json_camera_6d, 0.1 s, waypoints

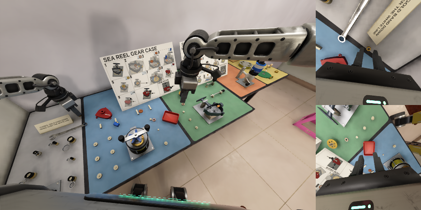R 107 -35 453, 0 64 77, -9 77 -64, 28. L -449 41 582, 0 64 77, -81 -45 37, 26. Base. Head 4 50. Camera 1308, 0 -64 -77
{"right": {"position": [0.107, -0.035, 0.453], "rotation": [0.996, 0.069, -0.059, -0.091, 0.765, -0.637], "gripper": 0.028}, "left": {"position": [-0.449, 0.041, 0.582], "rotation": [-0.583, 0.626, -0.518, -0.813, -0.447, 0.374], "gripper": 0.026}, "base": [0.000, 0.000, 0.000], "head": [0.071, 0.874]}

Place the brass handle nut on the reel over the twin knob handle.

{"right": {"position": [0.107, -0.035, 0.453], "rotation": [0.996, 0.077, -0.052, -0.092, 0.762, -0.641], "gripper": 0.028}, "left": {"position": [-0.450, 0.050, 0.595], "rotation": [-0.588, 0.621, -0.518, -0.809, -0.451, 0.377], "gripper": 0.026}, "base": [0.000, 0.000, 0.000], "head": [0.062, 0.871]}
